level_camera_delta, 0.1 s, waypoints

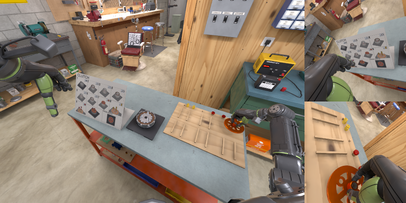R 508 570 425, 1 100 -1, -36 1 93, 6, tips 15 33 124, 16 64 125, 6 44 66, -10 40 58, -21 39 53. L -278 230 265, 0 100 0, 22 0 -97, 96, tips 15 12 123, 21 -106 124, 4 -106 125, -13 -107 122, -28 -104 102. Base. Camera 656, 0 67 74, 100 0 0

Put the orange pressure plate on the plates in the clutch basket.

R442453508500498500494t501512496i502488496m500501496r500500499l500501499 L499500500500500501500 B500500500
